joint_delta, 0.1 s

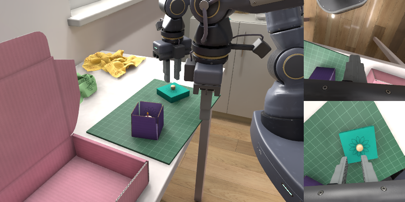R joints 19 9 14 108 -25 63 -104, 390 -301 863, 0 0 -100, -94 -35 0, 25. L joints -46 25 -11 95 -12 73 19, 387 16 928, 0 0 -100, 36 93 0, 0. Torso joints 367. Base. Camera 553 465 1236, -11 -85 -51, -99 14 -2

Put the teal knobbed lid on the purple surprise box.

R523499484521498469478500 L500500500500500500500501 B500500500
